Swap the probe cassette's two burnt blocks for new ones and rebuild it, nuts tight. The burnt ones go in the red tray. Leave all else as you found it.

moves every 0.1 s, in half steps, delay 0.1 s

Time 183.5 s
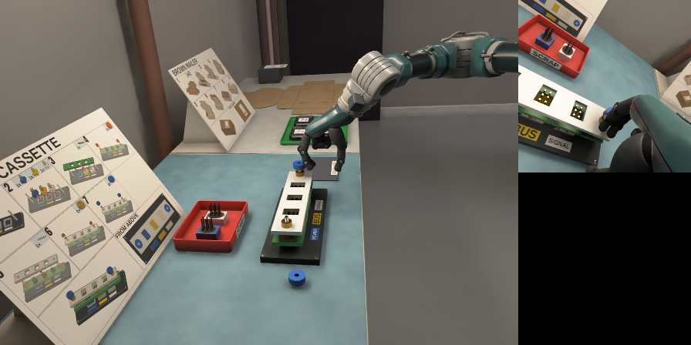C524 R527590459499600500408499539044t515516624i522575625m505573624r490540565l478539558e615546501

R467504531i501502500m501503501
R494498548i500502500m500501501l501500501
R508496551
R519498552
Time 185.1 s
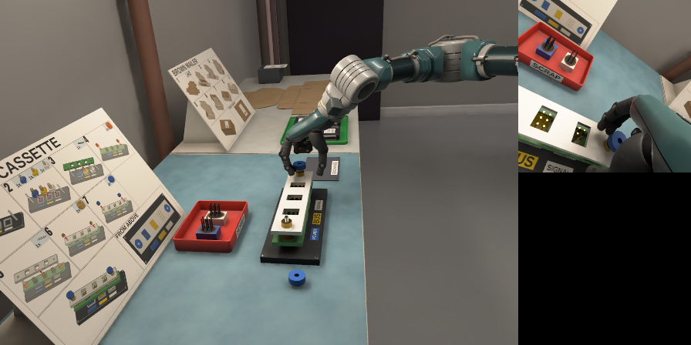C524 R518591461500600500407500537048t515516625i524577626m508580626r490540566l479539560e611547499

R533498541m498494499
R544500519i498496499m499495499
R547500490i498491499m500499500
R537500447i499489499
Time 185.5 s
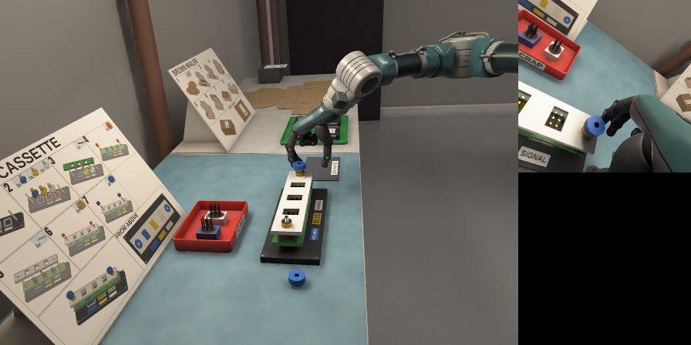C524 R523591470500600500407500538050t515516624i524585626m506577625r490540566l479539560e620546502

R514498418i500489499
R476498417m500501500e442506478
R447502449i501501500e437504474
R448506492i501504501m502505501
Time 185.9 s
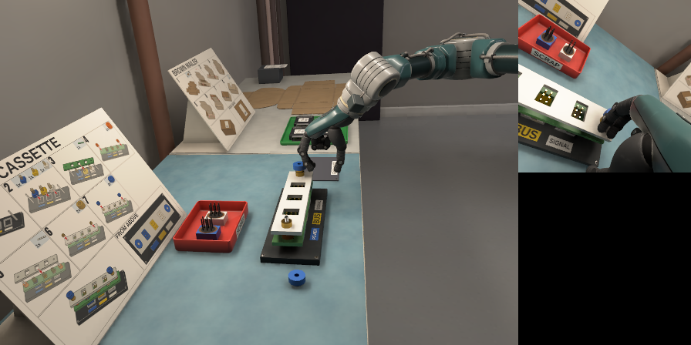C524 R527590459499600500408499538042t515516624i523573625m505573624r490540566l479539560e615547501

R468506529m501506501
R492496547m500501500
R506496547
R507498530
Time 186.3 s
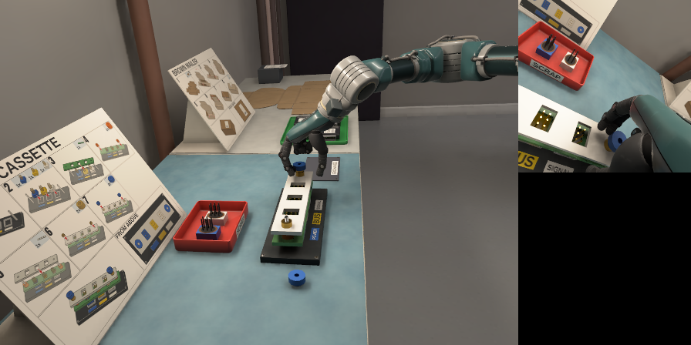C524 R518591461500600500407500537048t515516625i524577625m508581626r490540566l479539560e611547499

R506498510m498494499
Rm499494499
hold
Ri499497500m500494499
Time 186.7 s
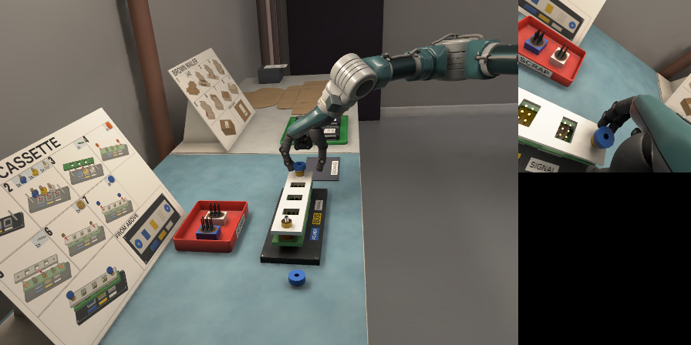C524 R519591466500600500407500537049t515516624i524579626m506580626r490540566l479539560e614547500

R511498505
R521498521m500494499
R535500524i499496499
R549500509i498493499m500499500
